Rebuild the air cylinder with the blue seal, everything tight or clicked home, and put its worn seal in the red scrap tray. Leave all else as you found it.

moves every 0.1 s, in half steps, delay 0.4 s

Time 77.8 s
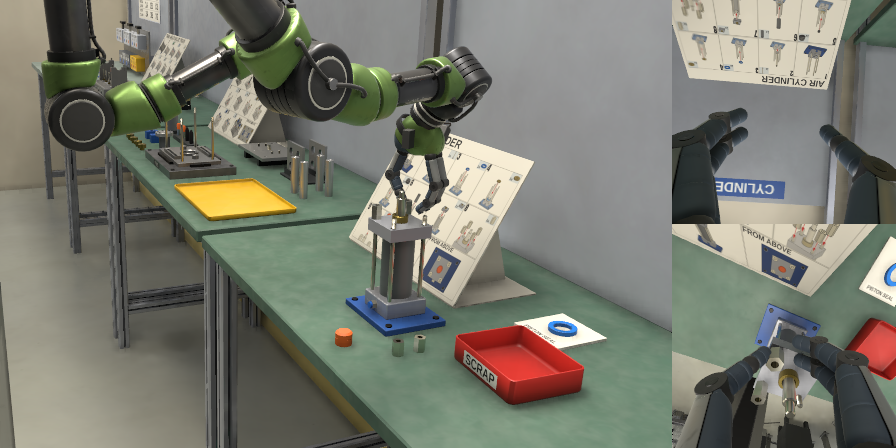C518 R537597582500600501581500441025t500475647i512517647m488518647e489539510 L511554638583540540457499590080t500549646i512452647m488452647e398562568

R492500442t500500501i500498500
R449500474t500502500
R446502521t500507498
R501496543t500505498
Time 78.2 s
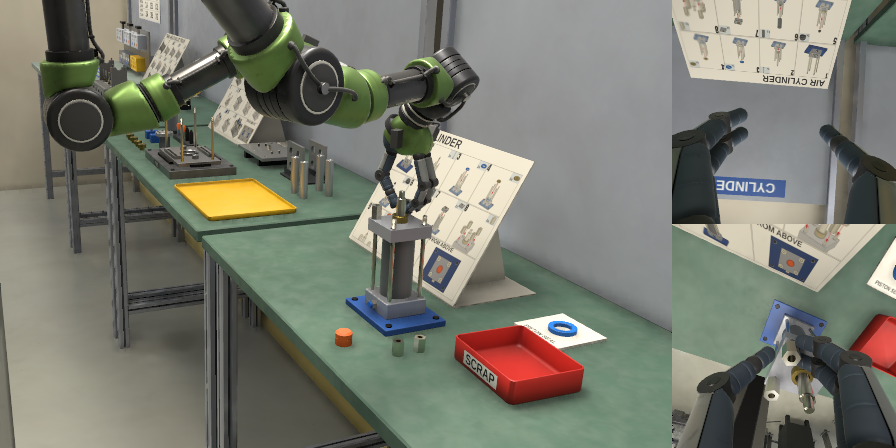C518 R535597584500600500581500441020t500482645i512520647m488518647e489537513 L510553637583540540457499590080t500549646i512452647m488452647e398562567

R552498519t500501499
R542500471i500493498
R491500440i500497499
R449502474i500499500
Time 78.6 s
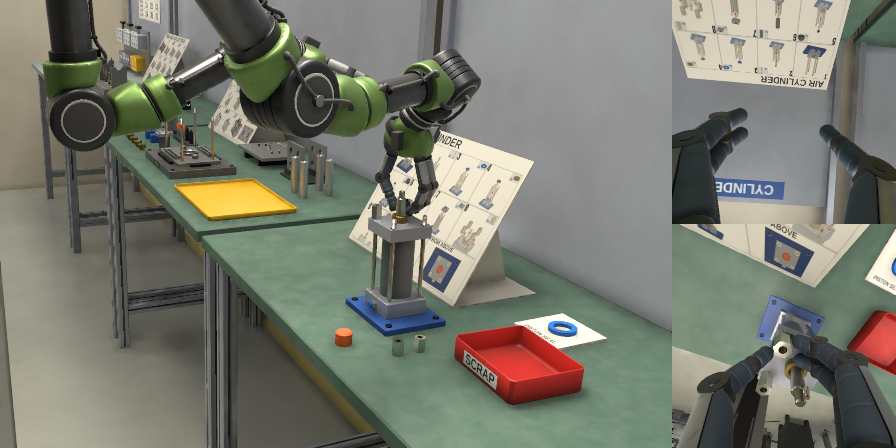C518 R533597581500600500581500441021t500481646i512520647m488518647e485542509 L511554638583540540457499590080t500549646i512452647m488452647e398562568

R446502521t500506499
R501496543
R552498519t500501500
R541500469i500494498
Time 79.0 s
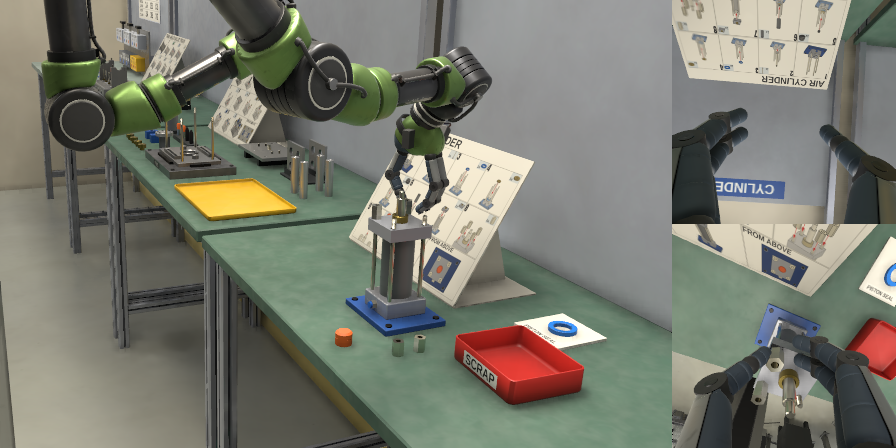C518 R537597582500600501581500441025t500476646i512517647m488518647e489539510 L511554638583540540457499590080t500549646i512452647m488452647e398562568

R491500440i500498499
R448502475
R442502521
R478494534t500504499
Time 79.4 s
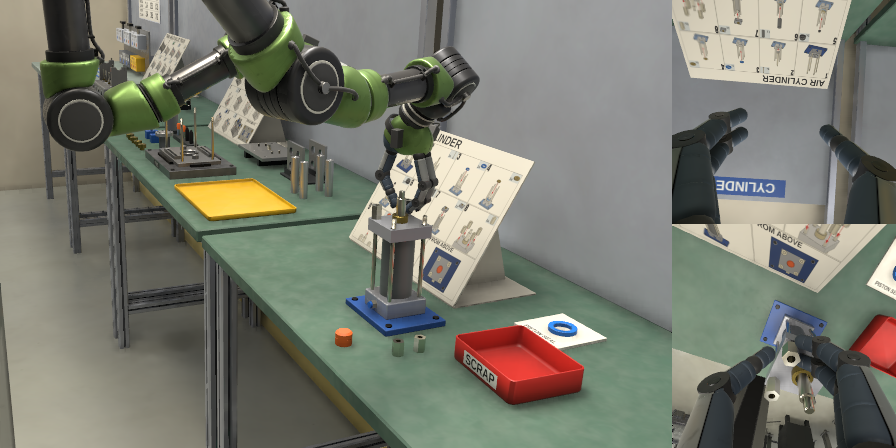C518 R536597584500600500581500441020t500482645i512519647m488518647e489537513 L510553637583540540457499590080t500549646i512452647m488452647e398562567

R513498505t500501500
R525500487i500491498
Ri500492498
Ri500498500
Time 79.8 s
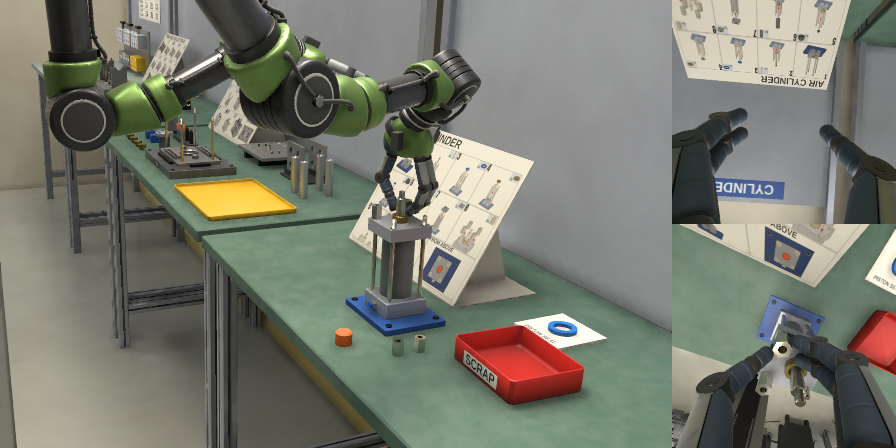C518 R533598581500600500581500441022t500481646i512520647m488518647e485542509 L511554638583540540457499590080t500549646i512452647m488452647e398562568

hold
hold
R523498507i500501500
R540498511
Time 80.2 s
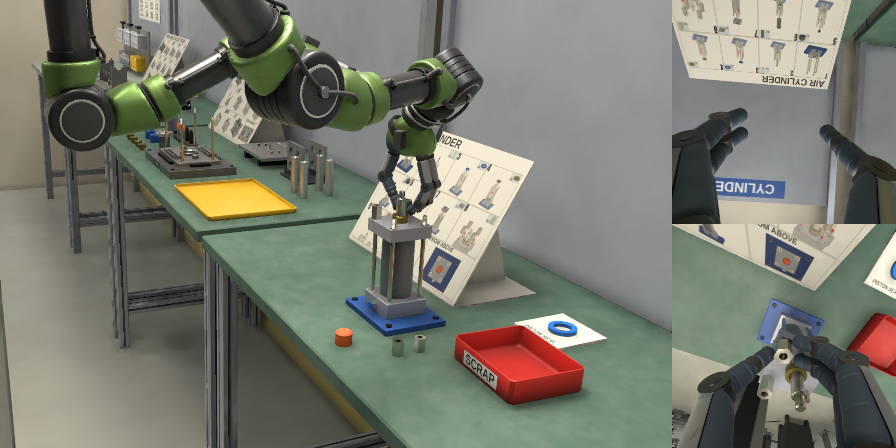C518 R535598582500600500581500441019t500481646i512517646m488518647e487539510 L511554638583540540457499590080t500549646i512452647m488452647e398562568

R518498481
R473500448t500502499
R442500477
R444500522t500508498
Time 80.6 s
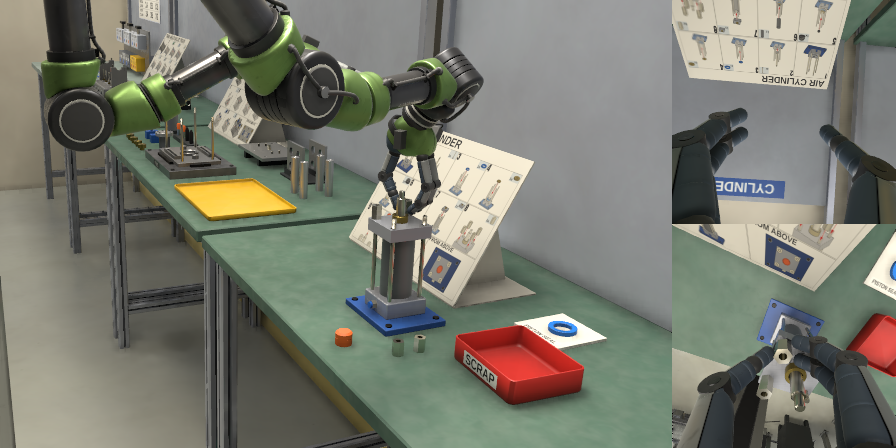C518 R535598582500600500581500441019t500481646i512517647m488518647e488539511 L510554638583540540457499590080t500549646i512452647m488452647e398562568

R501494543
R552500519t500501500
R542500471i500493498
R492500442i500497499
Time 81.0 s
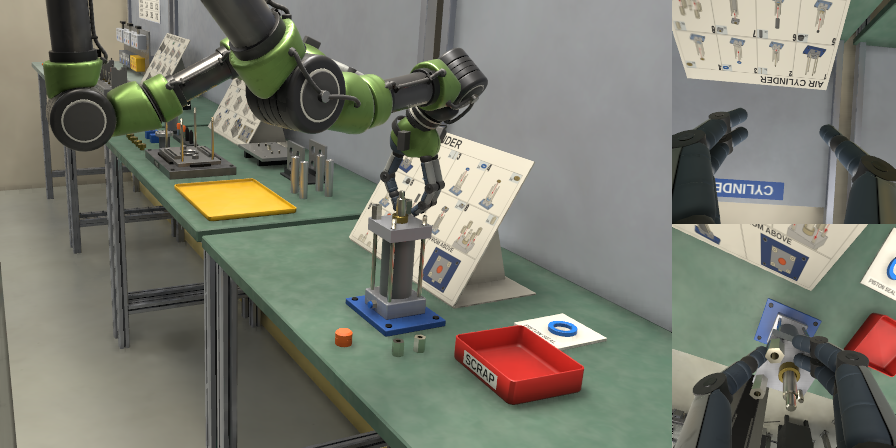C518 R535598580500600500580500441023t500478646i512517647m488518647e486542508 L511554639583540540457499590080t500549646i512452647m488452647e398562568

R449500474i500499500
R445502520t500507498
R501496541
R552498519t500501500
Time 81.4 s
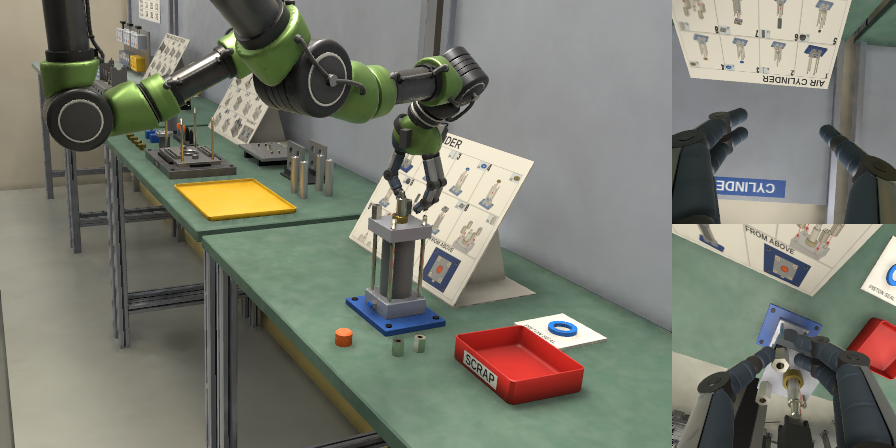C518 R538597583500600500581500441021t500480646i512518647m488518647e490536512 L510554637583540540457499590080t500549646i512452647m488452647e398562567

R542500471i500493498
R492500442i500498499
R449502474
R444502522t500507498
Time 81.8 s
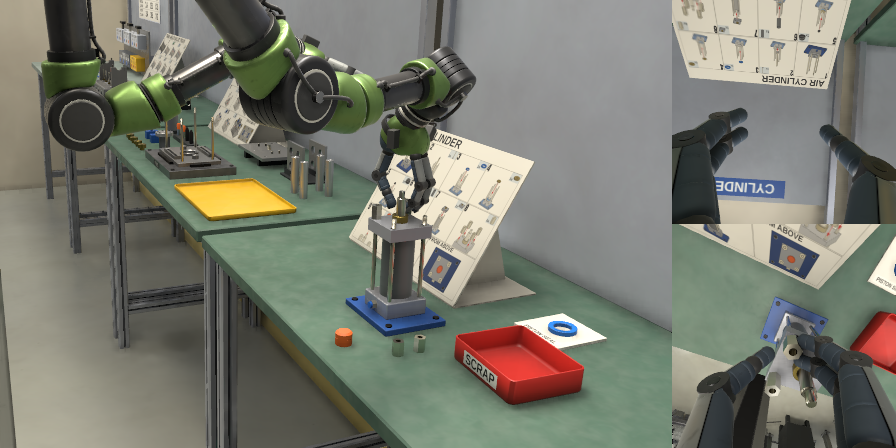C518 R532597583500600500581500441022t500482645i512523648m488518647e486540511 L510553637583540540457499590080t500549646i512452647m488452647e398562567

R501494541
R552498519
R541500469i500493499
R492500442i500497500
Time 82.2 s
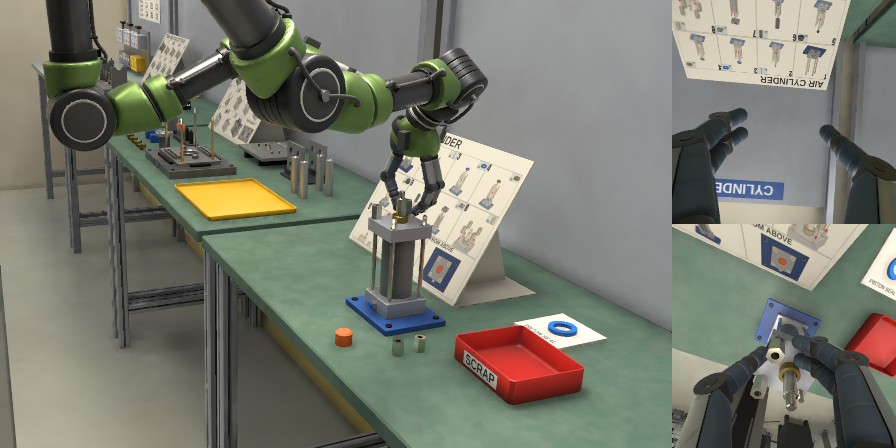C518 R535598580500600500580500441023t500478647i512517646m488518647e486542508 L511554639583540540457499590080t500549646i512452647m488452647e398562568

R449502474t500502500i500499500
R446502521
R501494541t500504499
R552498519t500501499
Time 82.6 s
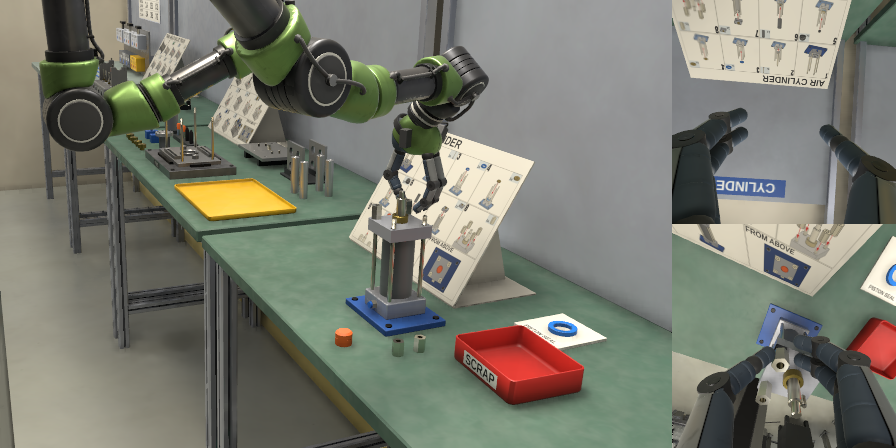C518 R538597583500600500581500441021t500480646i512518647m488518647e490536513 L510553637583540540457499590080t500549646i512452647m488452647e398562567

R541500469i500493498
R492500442i500498499
R449502474t500502500
R446502521t500507499
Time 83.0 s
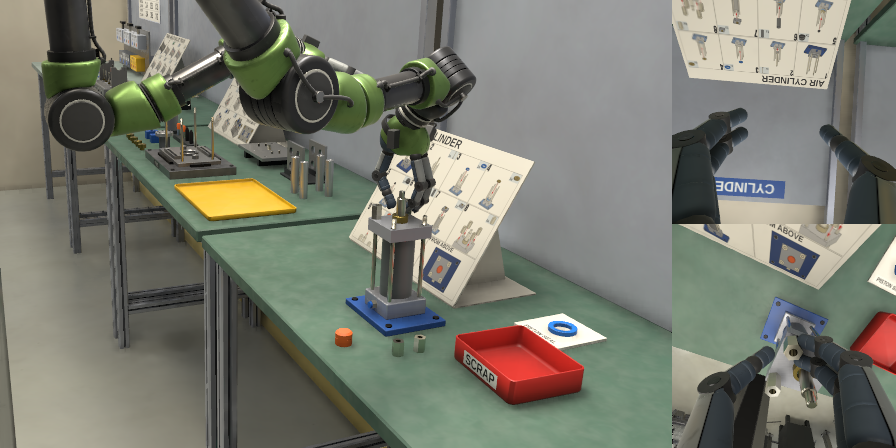C518 R532597584500600500581500441022t500481646i512523648m488518647e486540511 L510553637583540540457499590080t500549646i512452647m488452647e398562567

R501496541
R552498519t500501500
R541498469i500493499
R492500442i500497500
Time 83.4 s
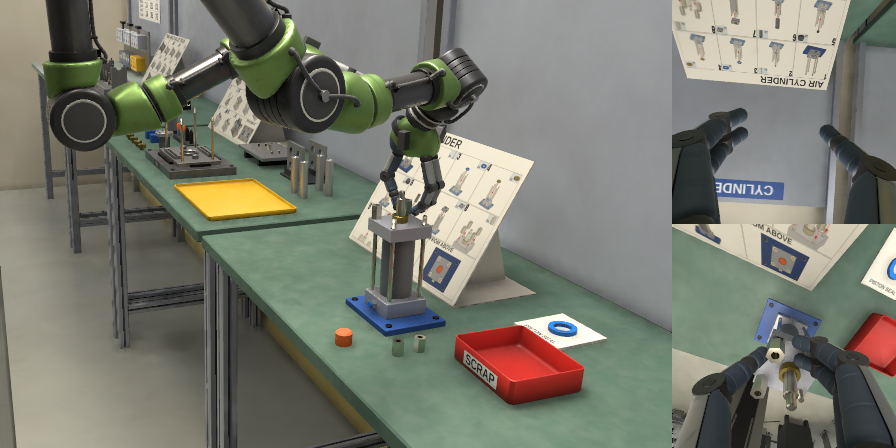C518 R535598580500600500580500441022t500478646i512517646m488518647e486542508 L511554639583540540457499590080t500549646i512452647m488452647e398562568

R449502474i500499500
R444502522t500507498
R501494541
R552498519
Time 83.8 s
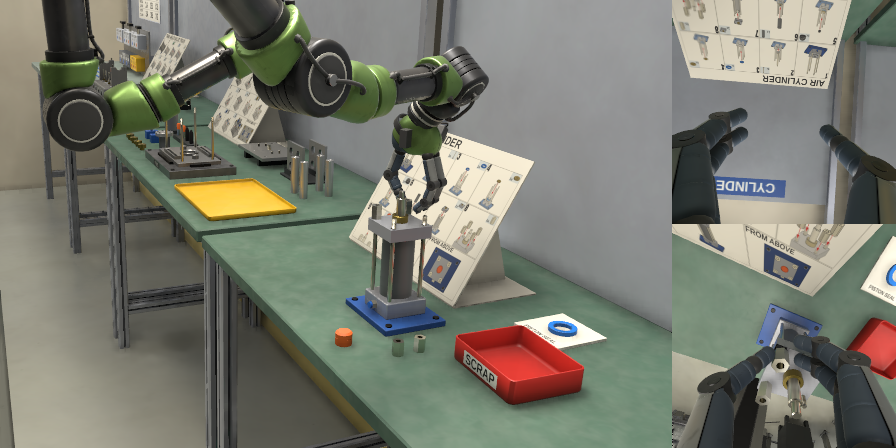C518 R538597583500600500581500441022t500480646i512518646m488518647e490536512 L510553637583540540457499590080t500549646i512452647m488452647e398562567

R541500469i500493498
R492500442
R449502474t500502500i500499500
R441502519
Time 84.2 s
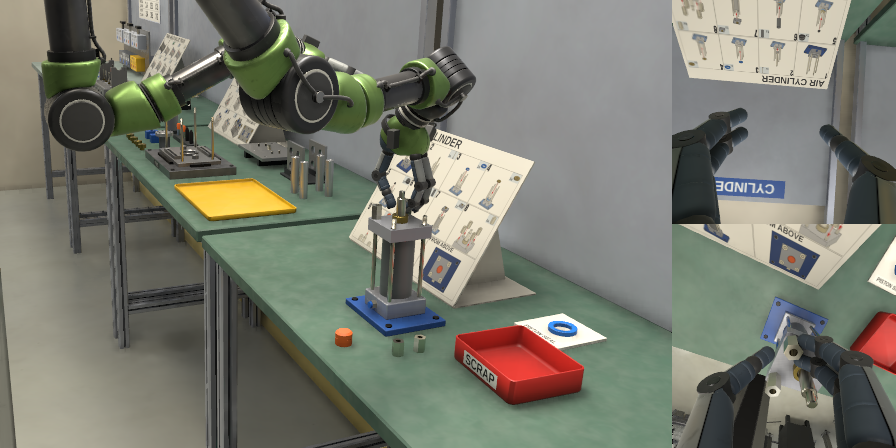C518 R532597584500600500581500441022t500481645i512523648m488518647e486540511 L510553637583540540457499590080t500549646i512452647m488452647e398562567

R477496532t500504499
R513498505
R526500489t500500499i500490498
Ri500492498
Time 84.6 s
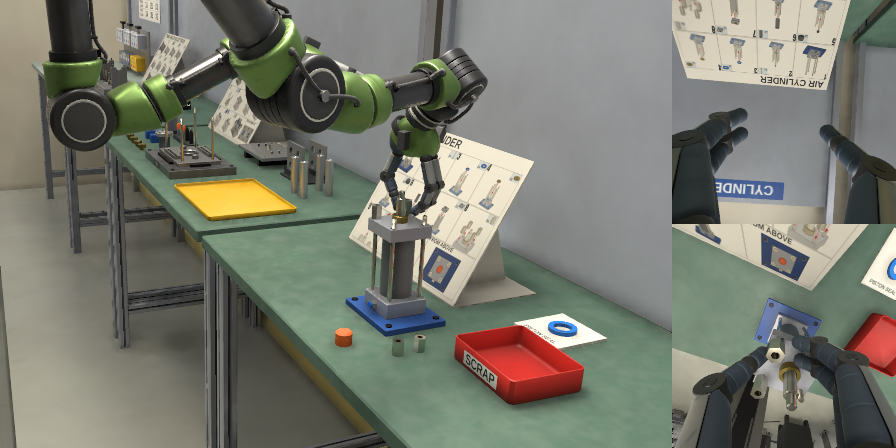C518 R535598580500600500580500441022t500478646i512517646m488518647e486542508 L511554639583540540457499590080t500549646i512452647m488452647e398562568

Rt500499500i500498499
R498498496
hold
Ri500501501
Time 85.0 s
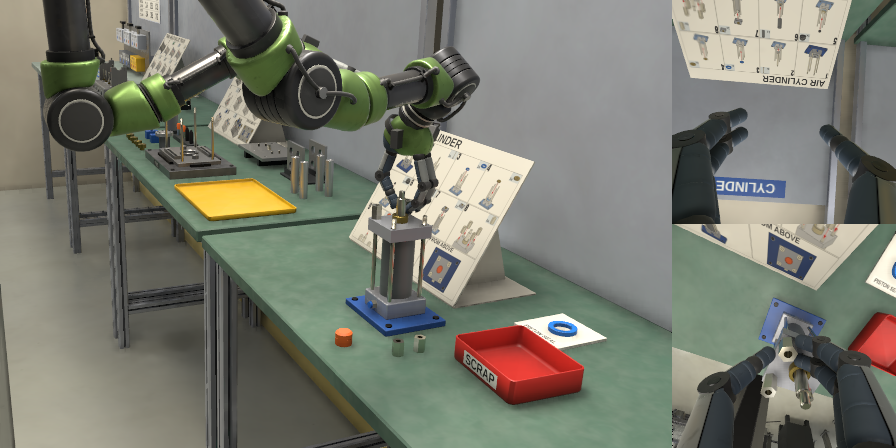C518 R534597582500600500580500441019t500482645i512519647m488518647e487539510 L511554637583540540457499590080t500549646i512452647m488452647e398562567

hold
R499498498t500504500i500496500m500495500
R499496498i500495500
Rt500499500i500494500m500495500
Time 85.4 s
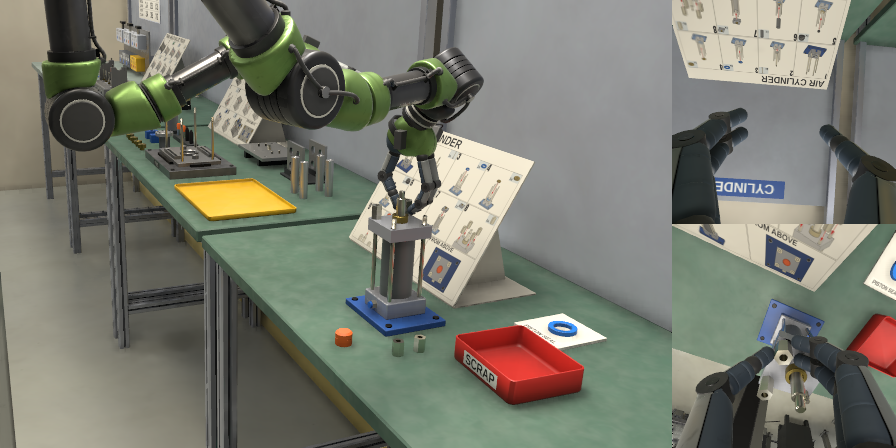C518 R535597582500600500581500441019t500481645i512516646m488518647e487539510 L511554638583540540457499590080t500549646i512452647m488452647e398562568

R499496498t500499500i500495500m500494500
R499496498t500499500i500495500m500495500
Ri500499500m500494500
Rm500494500
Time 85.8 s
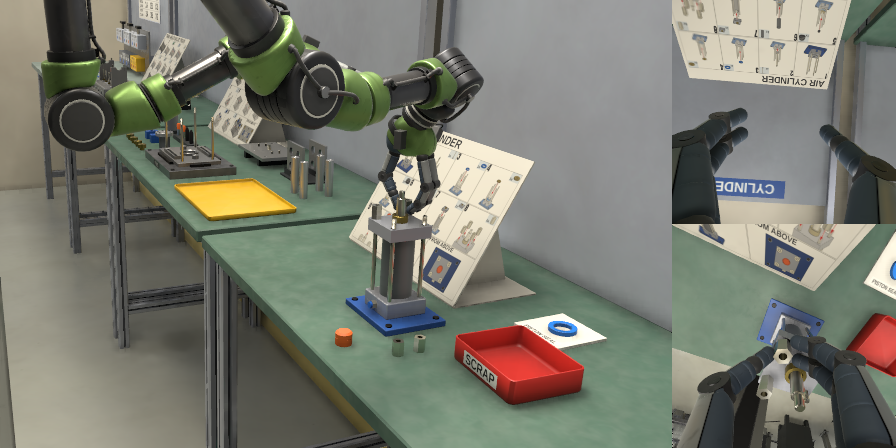C518 R535597582500600500581500441015t500482646i512514647m488515647e487539510 L511554638583540540457499590080t500549646i512452647m488452647e398562568

Rt500503499i500497499m500498499
Rt500506498i500493498m500497498
R497496499t500509497i500492497m500496497
R497492499t500506498i500494498
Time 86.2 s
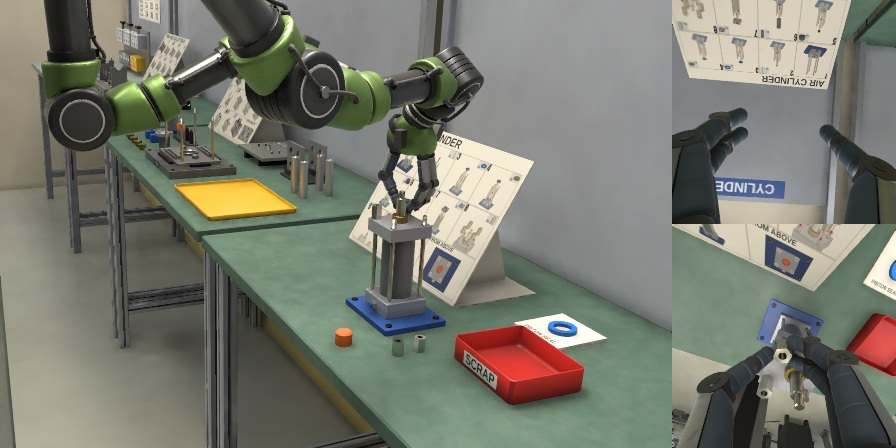C518 R535597582500600500581500441012t500481646i512511647m488509647e487539510 L511554638583540540457499590080t500549646i512452647m488452647e398562568

R499490498t500506498i500494497
R499486498t500506498i500493497
R499480498t500507497i500492496m500495498
R499476498t500508497i500491496
R497478497t500505498i500493497m500498499
R497478497
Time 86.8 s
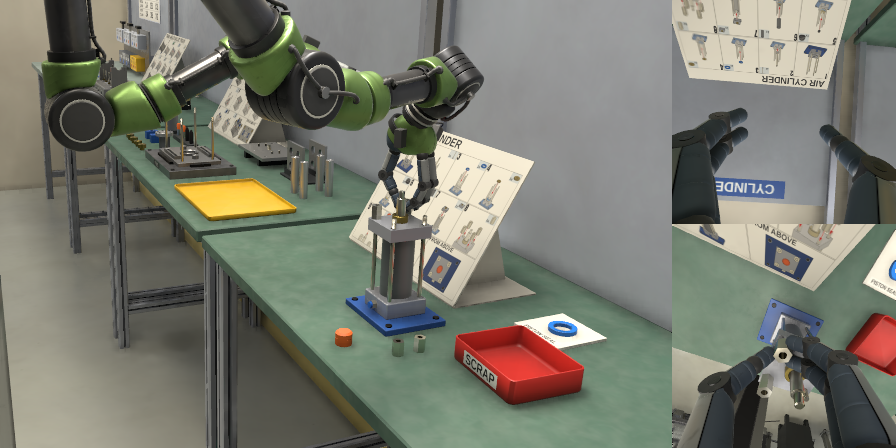C518 R535597582500600500581500441010t500483645i512511647m488507646e487539510 L511554638583540540457499590080t500549646i512452647m488452647e398562568

R499476498
R499480498
hold
hold
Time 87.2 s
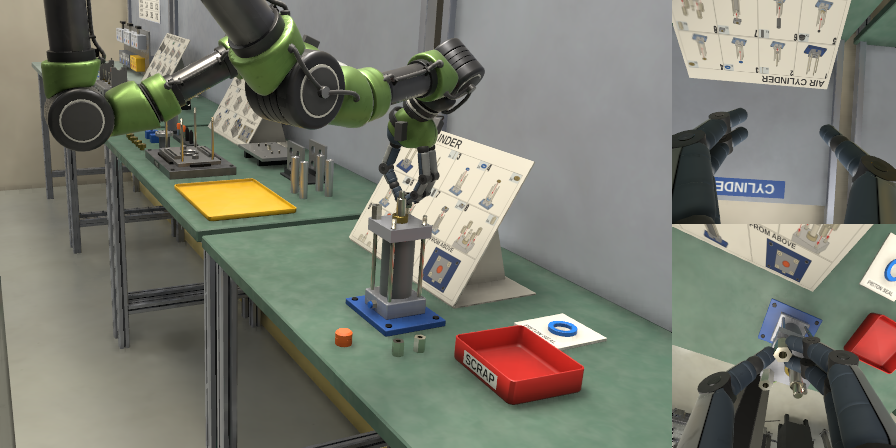C518 R535593582500600500581500441008t500483645i512510647m488507646e487539510 L510554638583540540457499590080t500549646i512452647m488452647e398562568

hold
R499466494500504500500
R504438485500508500500
R515434465500522500500
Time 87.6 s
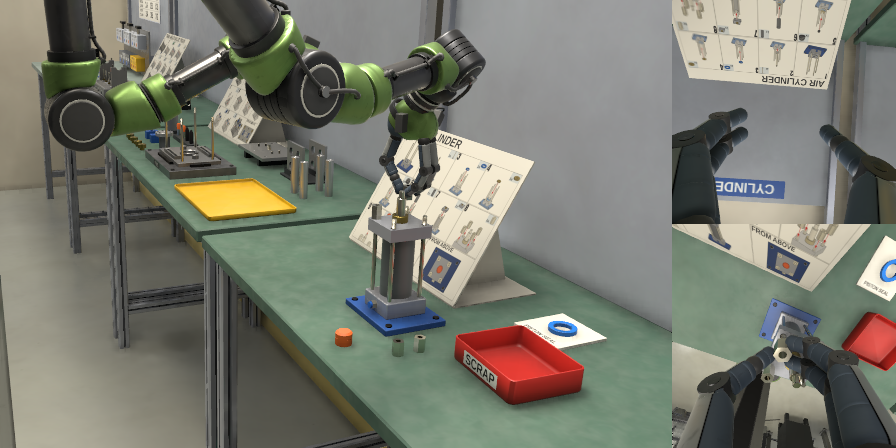C518 R535590582500600500581500441009t500483645i512510647m488507646e487539511 L511554638583540540457499590080t500549646i512452647m488452647e398562568

R524454441500534500500
R531476425500544500500t500506498i500492497
R532488418500546500500m500498500
R528498414500548500500t500505499
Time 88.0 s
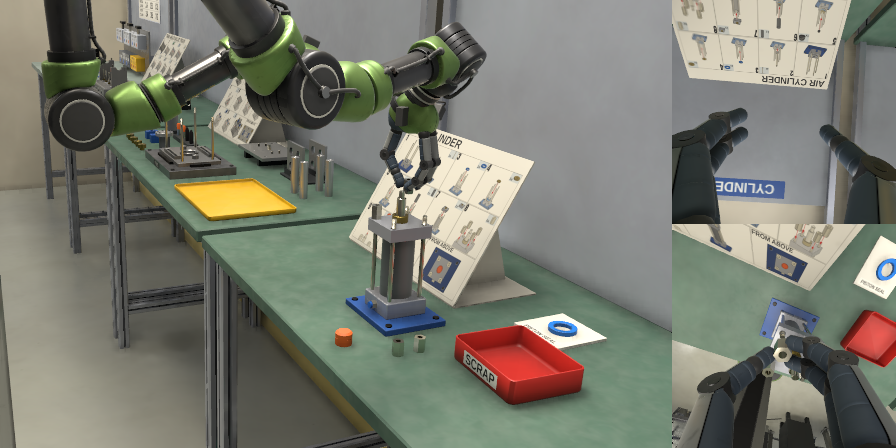C518 R535586581500600500579500439009t500483645i512510647m488507646e487539510 L511554638583540540457499590080t500549646i512452647m488452647e398562568

R523506407500548500500i500493497
R509522396500546500500
R494536387500542500500
R477558388500536500500
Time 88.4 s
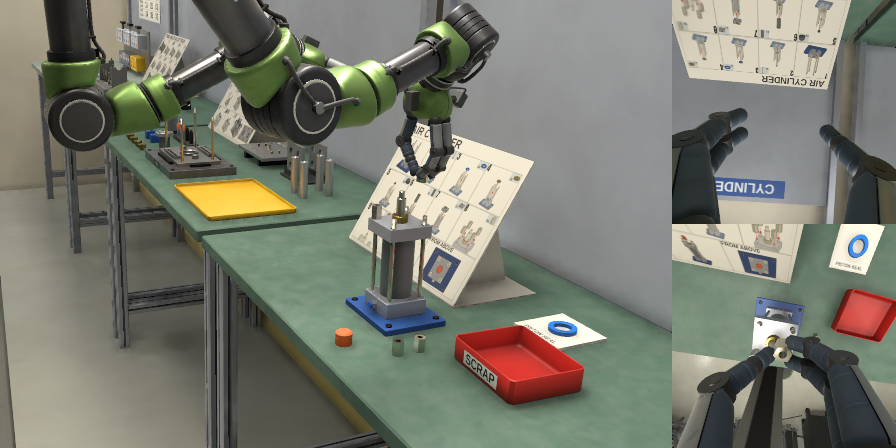C518 R540580570500600500564500423009t500483645i512510647m488507646e486544503 L511554638583540540457499590080t500549646i512452647m488452647e398562568

R467574399500528500500
R454594420498518501500
R448608442
R444616457
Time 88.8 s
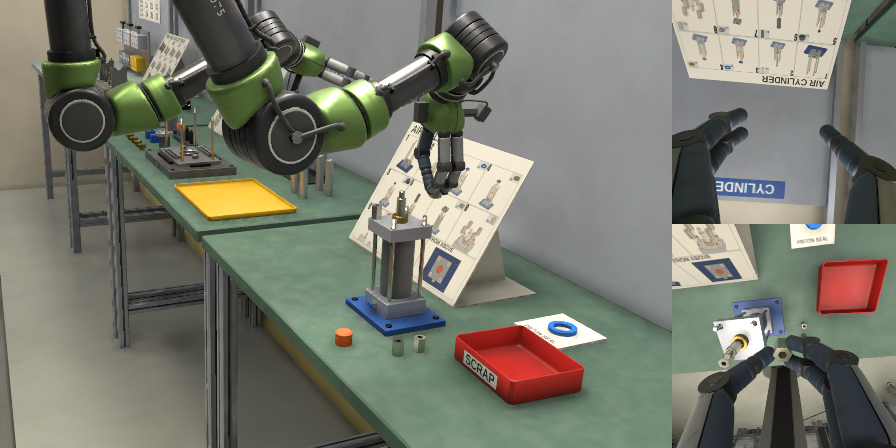C518 R543583553500600500540500408009t500482645i512510647m488507646e480552491 L511554638583540540457499590080t500549646i512452647m488452647e398562568

R445620463
R443620464
R444620466
R450620470
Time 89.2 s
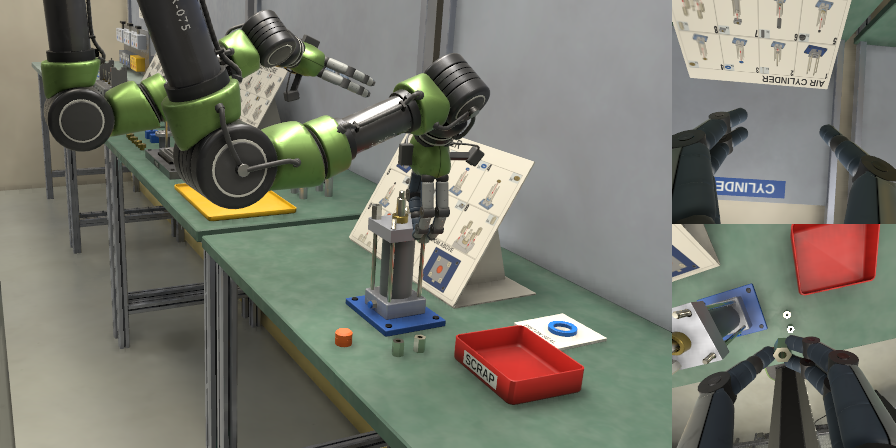C518 R536598538500600500527500404009t500482645i512510647m488507646e467559480 L511554637583540540457499590080t500549646i512452647m488452647e398562568

R458618475t500507498i500492497m500497499
R473606483t500508497i500491497m500497498
R488586492m500496498
R497552497t500508497i500491496
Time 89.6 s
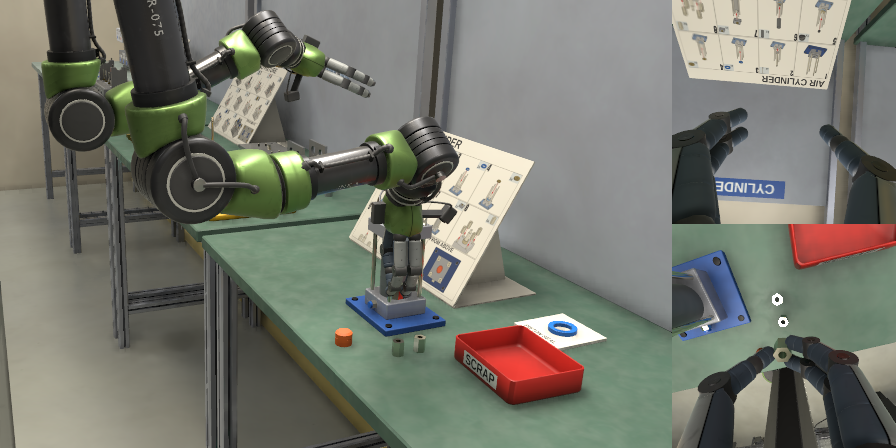C518 R526619532499600500527500404009t500482645i512510647m488507646e456561474 L511554638583540540457499590080t500549646i512452647m488452647e398562568

R499524498
Ri500490496
Rt500507498i500491497m500498499
Rt500508497m500497499
